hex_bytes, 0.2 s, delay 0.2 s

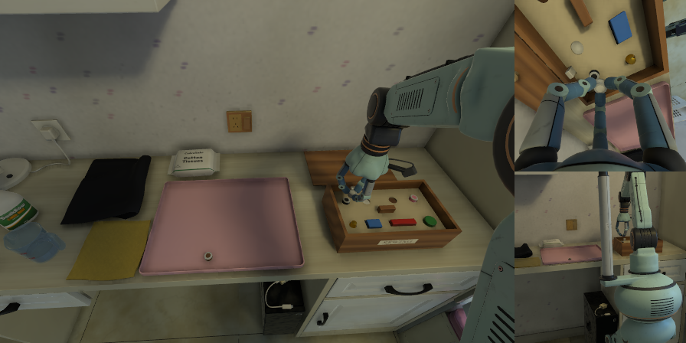R 260 494 406, -1 100 -1, -83 -2 -56, 16, tips 0 -15 146, 14 8 146, -14 8 146. Base. Head -3 46. Camera 617, 0 72 70, 100 0 0

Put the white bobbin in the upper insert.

8377628F37F28097DDFE6800800800800800800800800800800800800800800
